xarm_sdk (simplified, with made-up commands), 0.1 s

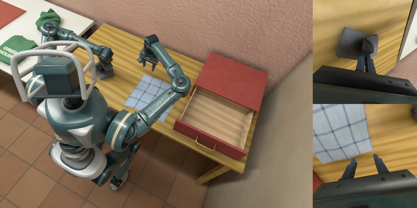R 508 -85 919, 2 6 -100, -1 100 6, 50. L 415 190 871, 24 44 -87, 41 76 50, 4. Base. Camera -179 -437 1801, 47 19 -86, 46 -89 6
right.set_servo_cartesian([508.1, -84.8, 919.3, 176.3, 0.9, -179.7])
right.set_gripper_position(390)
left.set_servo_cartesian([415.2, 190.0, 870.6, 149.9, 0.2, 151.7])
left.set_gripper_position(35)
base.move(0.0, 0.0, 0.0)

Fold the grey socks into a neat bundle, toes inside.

right.set_servo_cartesian([517.3, -123.0, 912.6, 177.8, 0.6, -176.2])
left.set_servo_cartesian([411.9, 179.2, 848.4, 146.5, -0.8, 147.8])
left.set_gripper_position(112)
base.move(-0.1, 0.0, 0.0)
